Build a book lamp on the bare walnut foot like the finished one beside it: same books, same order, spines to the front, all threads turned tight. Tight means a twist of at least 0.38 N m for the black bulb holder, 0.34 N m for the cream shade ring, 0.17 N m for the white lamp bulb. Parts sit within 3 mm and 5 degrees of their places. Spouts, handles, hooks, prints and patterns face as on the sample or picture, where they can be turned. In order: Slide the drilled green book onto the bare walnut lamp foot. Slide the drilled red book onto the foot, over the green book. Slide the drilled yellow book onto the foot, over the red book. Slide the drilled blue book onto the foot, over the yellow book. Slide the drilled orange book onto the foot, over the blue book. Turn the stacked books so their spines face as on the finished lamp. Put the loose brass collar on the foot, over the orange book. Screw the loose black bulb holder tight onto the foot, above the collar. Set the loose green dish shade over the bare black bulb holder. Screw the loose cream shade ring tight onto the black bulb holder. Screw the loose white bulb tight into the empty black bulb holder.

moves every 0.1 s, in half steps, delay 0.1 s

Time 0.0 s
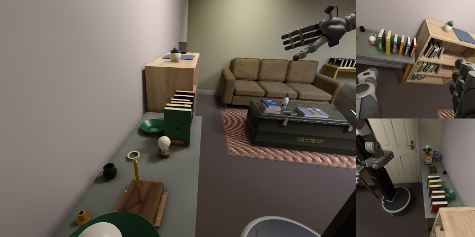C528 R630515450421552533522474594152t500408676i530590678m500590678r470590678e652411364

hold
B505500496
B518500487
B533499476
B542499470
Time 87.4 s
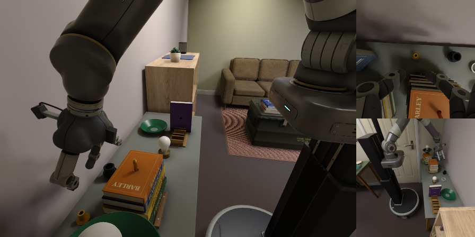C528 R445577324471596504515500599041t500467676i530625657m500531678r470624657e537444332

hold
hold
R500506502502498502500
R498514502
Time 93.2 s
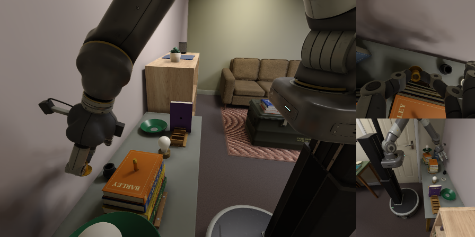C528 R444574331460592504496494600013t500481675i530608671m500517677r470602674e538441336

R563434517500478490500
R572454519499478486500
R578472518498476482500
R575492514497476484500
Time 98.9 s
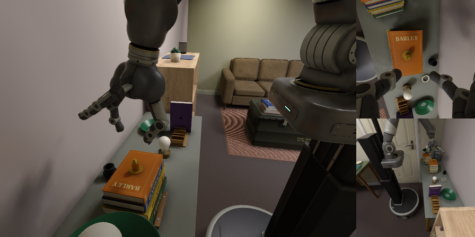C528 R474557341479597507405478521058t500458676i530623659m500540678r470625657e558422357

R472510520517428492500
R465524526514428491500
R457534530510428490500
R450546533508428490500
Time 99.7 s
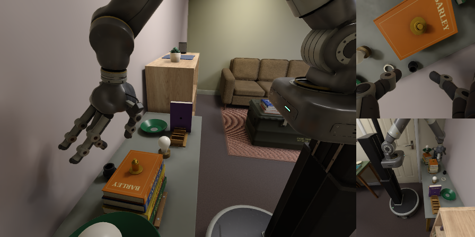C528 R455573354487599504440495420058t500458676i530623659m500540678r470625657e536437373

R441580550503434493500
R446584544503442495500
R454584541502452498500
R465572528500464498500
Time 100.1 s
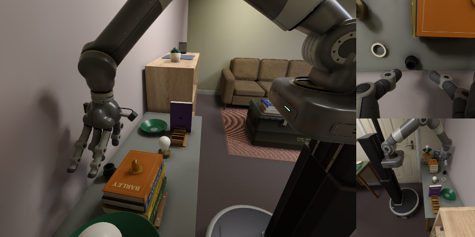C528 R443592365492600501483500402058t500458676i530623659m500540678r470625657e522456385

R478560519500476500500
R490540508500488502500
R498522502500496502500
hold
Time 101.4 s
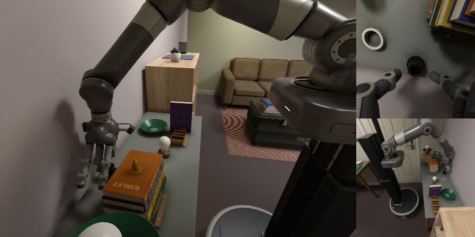C528 R439608369493600501499500400058t500458676i530623659m500540678r470625657e515473388

R500528498500500500500t500506499i500501499m500492499r500499501
R500524500t500499500i500504496m500501500r500501499
R500516502t500499500
R500510502
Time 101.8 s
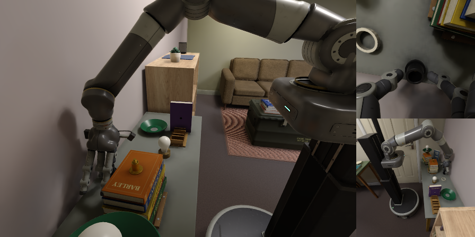C528 R438615369493600501498500400049t500462675i530621660m500534677r470625657e513478388

hold
Rr500503497
Rt500504500i500503497m500497500r500502498
Rt500511500m500489500
Rt500511500
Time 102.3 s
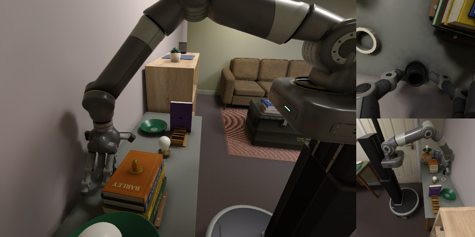C528 R439616369493600500499500400052t500461676i530621660m500537678r470622659e513479388

Rt500511500m500489500
Rt500501500m500498500
Rt500507498i500501499m500487496r500500499
Rt500515494i500498502m500475490r500497503
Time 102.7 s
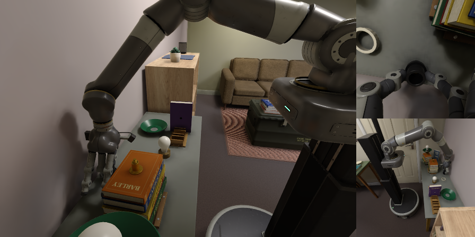C528 R438616369493600500499500400035t500470676i530621661m500528678r470622660e513479388

Rt500520493i500494505m500470488r500494505
Rt500519493i500493505r500493505
Rt500521493i500492506m500469488r500493505
Ri500494504r500494504
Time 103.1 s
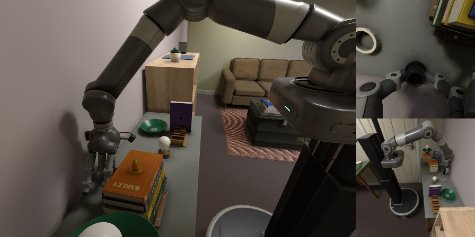C528 R439616369493600500499500400032t500471675i530615665m500526677r470615665e513479388

Ri500494504r500493505
Rt500520493r500493505
R500496500i500495503r500495503
R500486500r500501499
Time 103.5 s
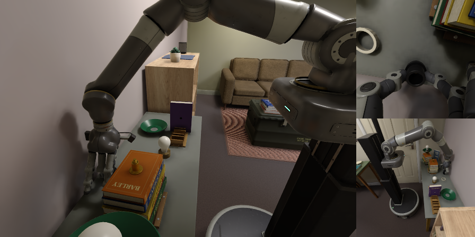C528 R439616369493600500499500400032t500472675i530608670m500527677r470607671e513479388

R502470498
R502444498500498500500i500497502
R501416496498494502500
R504396489499488504500
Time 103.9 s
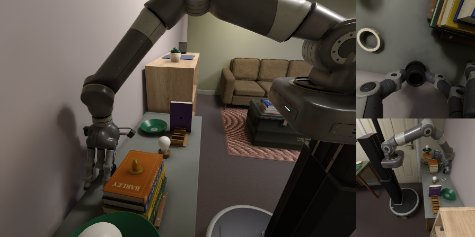C528 R439609368493600501499500400032t500472675i530604673m500527677r470603673e514474388

R507384484499482506500i500500499r500505497
R508382482500474508500e549424518
R512384481500466508500i500500499e553426519
R518386480502460508500i500495502e556428512
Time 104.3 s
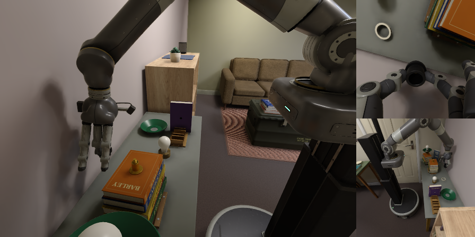C528 R440585365487599499513500401032t500472675i530602673m500527677r470606672e524457390

R524390476504456509500i500493503
R529402473506450507500
R533414472507446505500
R538434469509442502500
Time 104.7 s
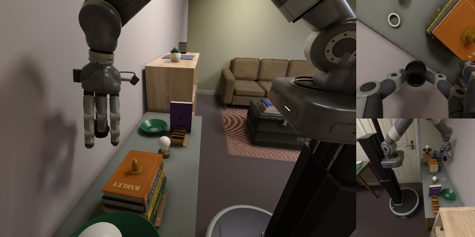C528 R445560360481598496546505411032t500472675i530596675m500527677r470608670e537441392

R546452466508438500500
R553470460507434496500
R556488457507432494500
R559508452506432490500
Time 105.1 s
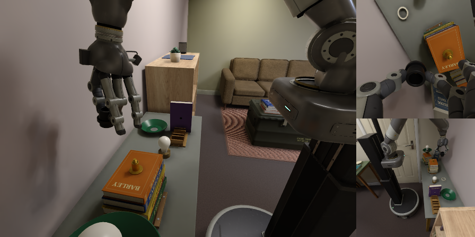C528 R455549352483598494581511443032t500472675i530596676m500527677r470608670e546434394

R559522450506434489500
R553536454505442487500
R546544459503452487500
R534544470502466489500
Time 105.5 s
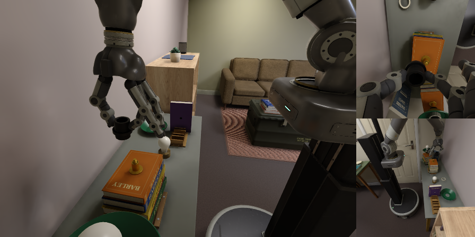C528 R468553342494600493599505489032t500472675i530595676m500527677r470608670e544435394

R522538481501478494500
R512528489501488496500
R503518497
hold
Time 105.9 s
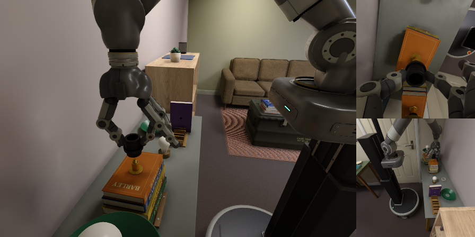C528 R474562337501600494600500509032t500472675i530595676m500527677r470608670e538440394

hold
hold
hold
R500500500
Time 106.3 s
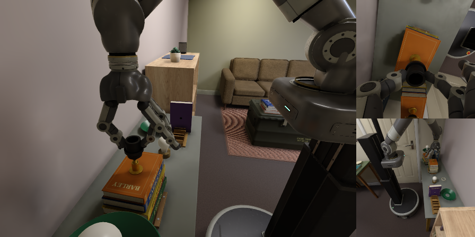C528 R474563337501600494600499509032t500472675i530595676m500527677r470608670e538441394

R500504500
R500508500498500502500
R498510500
R500510502
R500512500
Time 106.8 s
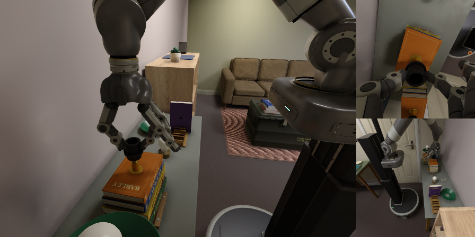C528 R473564337500600493600500509032t500472675i530595676m500527677r470608670e538441394

R500512500
R500510500
R500510502
R500510500
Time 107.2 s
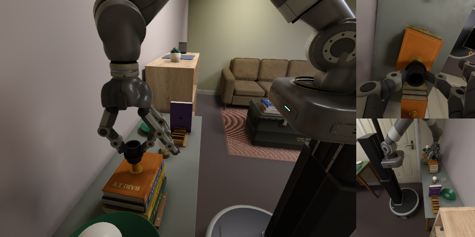C528 R473567337500600493600500509032t500472675i530595676m500527677r470608670e536442394

R500506500
R500502500
hold
hold
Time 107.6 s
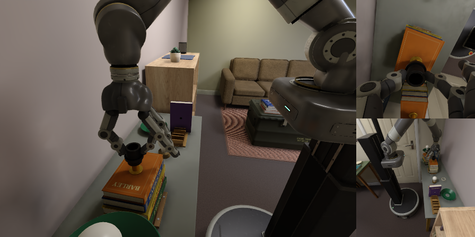C528 R473568337500600493600500509032t500472675i530595676m500527677r470608670e536443394

hold
R502500502500532502500
R502500502500564502500t500525490m500461482
R502502502500582500500t500527489m500460481e517464447
R502500502500592500500m500459481e522458430
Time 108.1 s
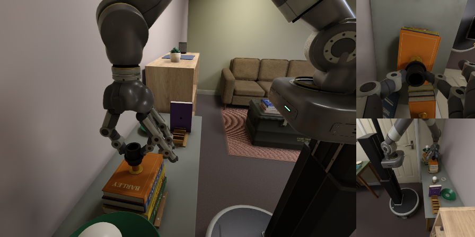C528 R473568337498600493599501485032t500472675i530595676m500526677r470608670e537441392

R502500500500598502500i500499501
R502500500500598502500
R502500500500598500500
R502500500500600500500
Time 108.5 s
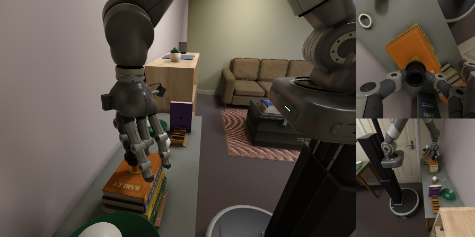C528 R474568337494600496564501423031t500472675i530595676m500526677r470608670e541434379

R502500500500600500500
R502500500500600500500
R502500500500602500500
R502500500500604500500
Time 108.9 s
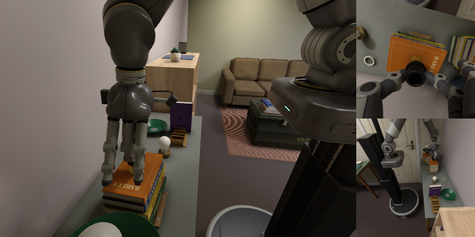C528 R474568337493600500492500400031t500472675i530595677m500526677r470608670e543431369

R500500498500604500500
R500500498500608500500
R500500498500610500500
R500500498500610500500
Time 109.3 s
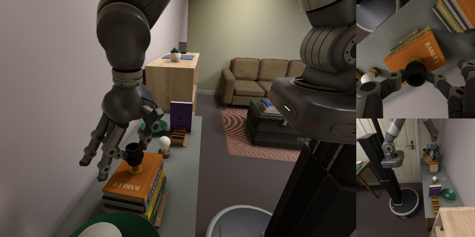C528 R474568337495600505422499438031t500472675i530595677m500526677r470608670e543431359

R500500500500610498500
R498500500500610498500
R498500500500612500500
R498500500500612500500
